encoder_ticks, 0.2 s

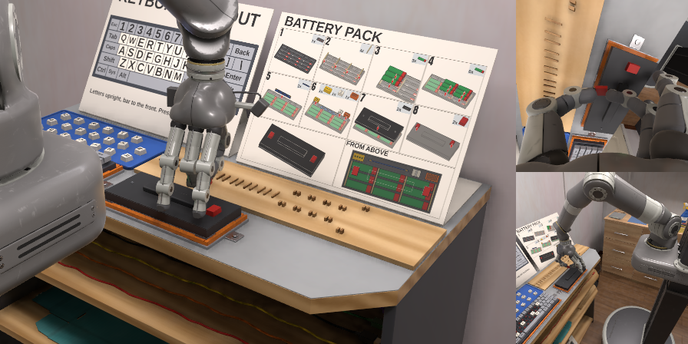R joints -48 58 -47 106 42 56 121, 559 106 57, -6 -2 -100, -97 -25 6, 14, tips 0 -21 158, 30 95 177, 0 16 160, -30 95 177. Torso joints 829. Base. Camera -289 -550 589, 76 49 -43, 55 -83 2
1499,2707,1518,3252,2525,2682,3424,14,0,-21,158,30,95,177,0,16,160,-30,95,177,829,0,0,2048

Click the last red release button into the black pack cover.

1413,2712,1500,3260,2545,2702,3552,0,0,-17,156,30,94,177,0,12,158,-30,94,177,829,0,0,2048
